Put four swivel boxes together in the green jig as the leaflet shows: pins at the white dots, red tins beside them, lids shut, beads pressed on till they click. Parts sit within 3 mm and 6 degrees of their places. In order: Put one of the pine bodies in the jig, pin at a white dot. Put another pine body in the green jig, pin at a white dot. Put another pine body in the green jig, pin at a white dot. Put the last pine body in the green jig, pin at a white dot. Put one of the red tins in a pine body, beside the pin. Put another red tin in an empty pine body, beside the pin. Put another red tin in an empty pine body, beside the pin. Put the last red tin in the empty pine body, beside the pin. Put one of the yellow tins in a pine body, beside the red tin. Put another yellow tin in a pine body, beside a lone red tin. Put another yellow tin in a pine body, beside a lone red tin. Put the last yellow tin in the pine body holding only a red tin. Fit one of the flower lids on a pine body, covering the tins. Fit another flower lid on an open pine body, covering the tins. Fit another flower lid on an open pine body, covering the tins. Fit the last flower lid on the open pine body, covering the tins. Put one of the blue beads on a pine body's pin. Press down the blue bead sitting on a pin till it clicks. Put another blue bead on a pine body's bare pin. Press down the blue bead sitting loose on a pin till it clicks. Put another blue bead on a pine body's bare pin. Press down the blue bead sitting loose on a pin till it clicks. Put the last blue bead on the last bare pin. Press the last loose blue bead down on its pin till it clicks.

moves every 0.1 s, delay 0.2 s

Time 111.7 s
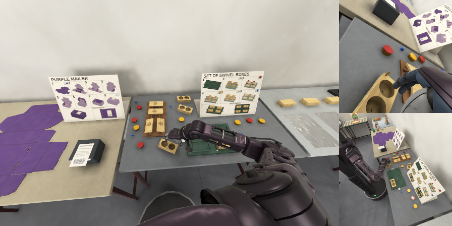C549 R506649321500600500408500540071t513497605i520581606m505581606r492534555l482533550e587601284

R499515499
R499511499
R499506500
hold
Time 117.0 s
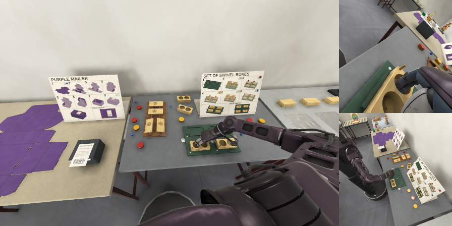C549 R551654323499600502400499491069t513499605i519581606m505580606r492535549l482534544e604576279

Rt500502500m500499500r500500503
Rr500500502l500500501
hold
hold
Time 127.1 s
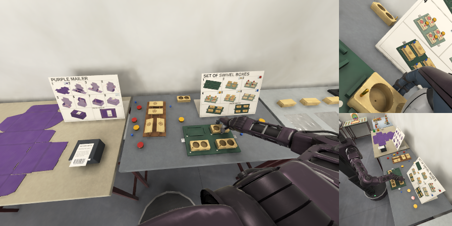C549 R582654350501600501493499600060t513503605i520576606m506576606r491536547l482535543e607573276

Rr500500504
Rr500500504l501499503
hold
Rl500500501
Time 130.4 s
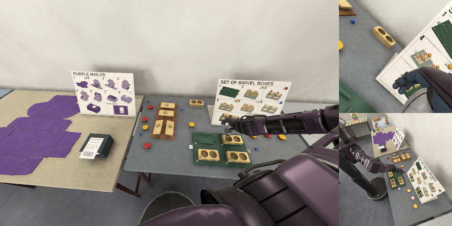C549 R580637337501600501506499600070t512498604i520580606m506580605r491534555l482533550e606542280

B519478571
B518479566
B516481558
B512484547
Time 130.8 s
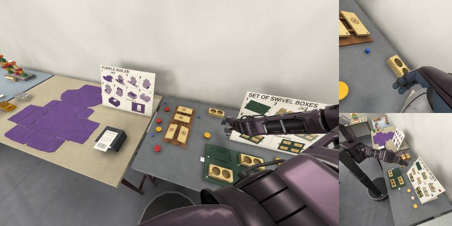C549 R580637337501600501506499600070t512498604i520580606m506580605r491534555l482533550e606542280

B509489534
B506493522
hold
hold
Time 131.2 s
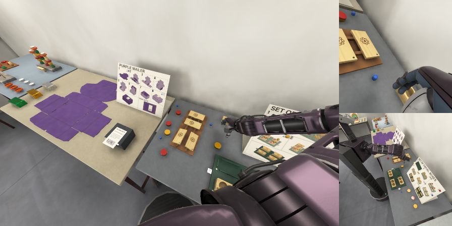C549 R580637337501600501506499600070t512498604i520580606m506580605r491534555l482533550e606542279

hold
hold
hold
R507500507500504500500
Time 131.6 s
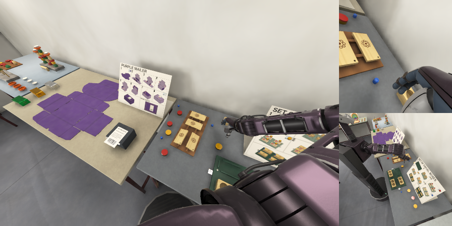C549 R580637337501600501506499600070t512498604i520580606m506580605r491534555l482533550e607542280

R516499513500508500500
R525499520500511500500
R530500524500514500500
R533501527499515500500
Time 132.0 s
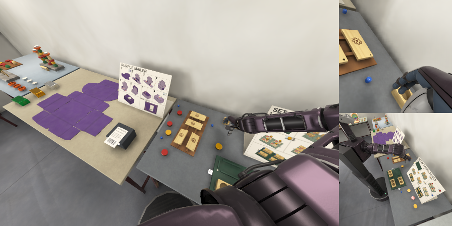C549 R589637343501600501519499598070t512498604i520580606m506580605r491534555l482533550e607543281

R534501529500516500500
R530503526500514500500
R527505522500512500500
R520510514500509499500e502555485
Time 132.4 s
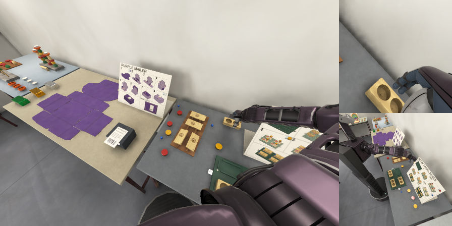C549 R601638353500600500538500593070t512498604i520580606m506580605r491534555l482533550e607553280

R511513508501506499500e498548489
R503509504
hold
hold
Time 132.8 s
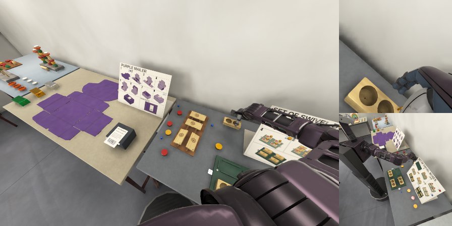C549 R607643358500600500546500589070t512498604i520580606m506580605r491534555l482533550e607570276

R499499499500500500500
hold
hold
R502506507
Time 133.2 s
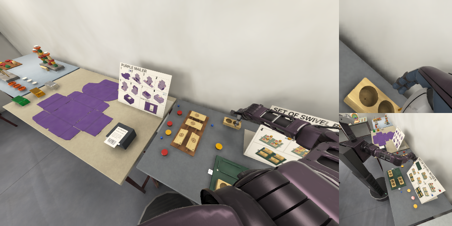C549 R607643358500600500546500589070t512498604i520580606m506580605r491534555l482533550e607570276

R503514514500501500500
R502520514
R501521509
R499520504
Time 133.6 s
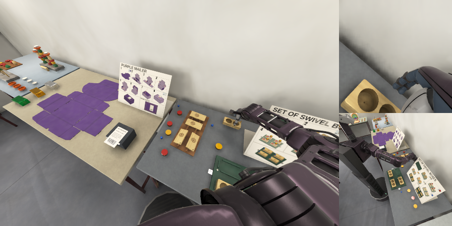C549 R608648362499600500547501588070t512498604i520580606m506580605r491534555l482533550e603580278

R499517501
R499514500
R499510500
R499506499
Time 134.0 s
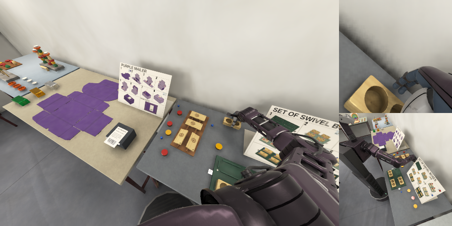C549 R608655363500600500547501588070t512498604i520580606m506580605r491534555l482533550e600587279

hold
hold
Rt500506500i500495500m500494500
Rt500512500i500489500m500488500
Rt500512500i500489500m500488500
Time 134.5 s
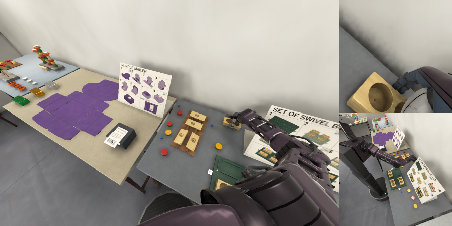C549 R608657363500600500547500588069t512498604i520580606m506580605r491534555l482533550e599588280

Rt500503500i500499500m500499500
Rt500509500i500497500m500497499r500500499l500500499
Rt501518498i499493499m499492498r500500497l500500498
Rt502524496i499489499m499489497l501500498
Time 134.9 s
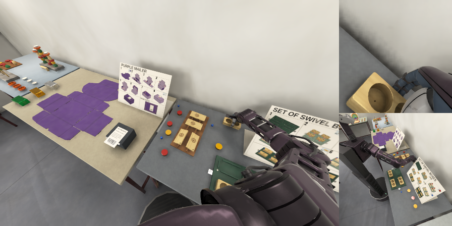C549 R608657363500600500547500588049t512509605i520571606m506571605r491534555l482533550e599588280

Rt502522496l501501498
Rt501524495i499486498m500486497r500500498l501501498
Rr500500498
Rr500500498l500500498
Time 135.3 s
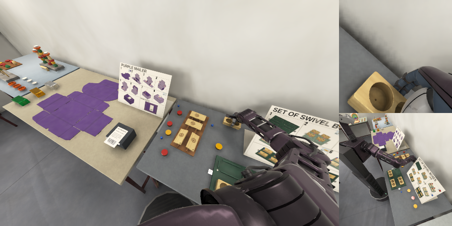C549 R608657363500600500547500588047t513511605i520570605m505570605r491534552l482534547e599588279

Ri499488499m500487498r500500498l500500498
Rt501523496i499489499m500488498r500500498
Rt501521496i500490499m500489498r500501498l500500498
R500498499t501519497i500491499m500490498r500501498
Rt501517497l500501499
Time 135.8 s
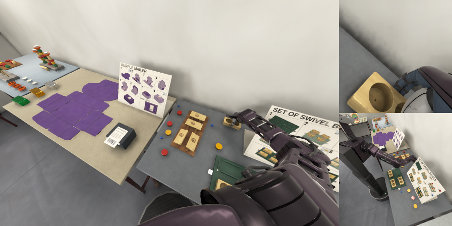C549 R608657363500600500547500588047t512510605i520570605m506569605r492534549l482534544e599588279

Rt501516498i499492500m499491499r500501499l500501499
Ri499493500
Rt501517498i499492500r500501499
R499493500t501519497i499491499m500490498
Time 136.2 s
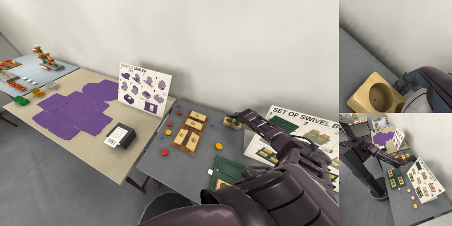C549 R609657363500600500547500588047t512510605i520570605m505569605r492536547l482535543e599588279

R498482500t501521497i499490499m500489498
R497469498
R494459495
R486460488500498500500
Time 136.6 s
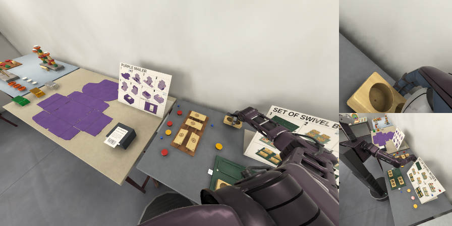C549 R608650363500600500547500588047t512510605i520569605m505569606r492536547l482535543e602583278

R474470479500494500500e516443497
R467482473500487500500e507420512
R471493471500477500500e495420520
R481499470498471501500
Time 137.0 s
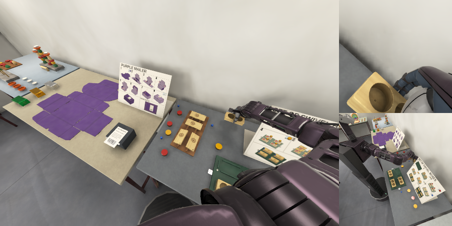C549 R599637356501600502538498593047t512510605i520569605m505569606r492536547l482535543e607558279

R486500469498468501500
R490500471499467501500
R491500472499466501500
R492500473499466500500
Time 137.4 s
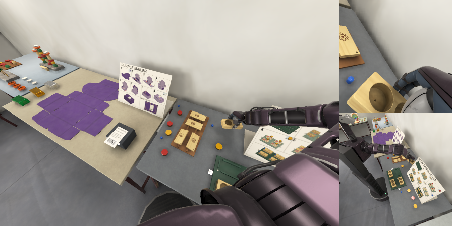C549 R593637345500600501494499600047t512510605i520569605m505569606r492536547l482535543e607542279

R492500475499466500500
R493500475499466500500
R493500476499466500500
R493499476500466500500
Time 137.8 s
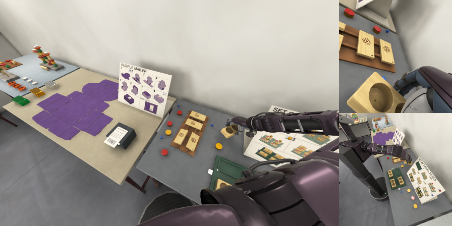C549 R589637334500600500447500585047t512510605i520569605m505569606r492536547l482535543e609541274

R494499477500466500500
R494500477499466500500
R493500477499466500500
R493500477500465501500
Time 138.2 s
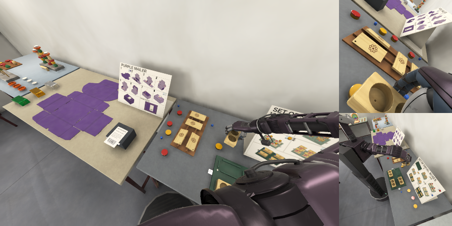C549 R587637324500600500413500549047t512510605i520569605m505569606r492536547l482535543e609541274

R494500477500466500500
R494500477499466500500
R493500477499466500500
R493500478500466500500
